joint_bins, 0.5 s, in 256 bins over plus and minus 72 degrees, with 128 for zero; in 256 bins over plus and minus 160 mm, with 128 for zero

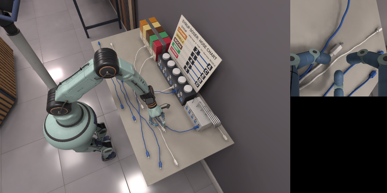R joints 12 42 109 98 -37 22, 490 -260 46, 13 -64 -76, -78 -53 32, 32, tips 0 -24 132, 20 12 133, -21 12 132. Torso joints 318. Base. Camera 246 -564 1086, 20 45 -87, 91 -40 -1

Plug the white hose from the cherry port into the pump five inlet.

132 137 122 120 130 133 57 128 128 128 128 128 128 128 128 128 128 128 128 128
